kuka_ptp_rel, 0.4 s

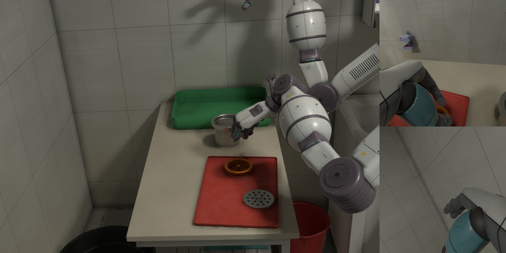R joints 52 -2 25 126 14 -90 40, 703 -336 537, 74 53 -42, 66 -70 28, 119, tips 21 -14 152, 30 130 154, 6 130 155. L joints 55 28 -65 115 9 -96 112, 654 -5 122, 29 -31 -90, -77 -63 -3, 7, tips 21 -38 153, 23 -78 155, 8 -54 93. Torso joints 554. Camera 479 1485 947, 21 -86 -46, -98 -20 -7

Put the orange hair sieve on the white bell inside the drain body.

L: PTP_REL {A1 -7.03, A2 3.71, A3 1.42, A4 2.94, A5 -7.04, A6 -1.37, A7 12.12}
L: GRIP(7.4)
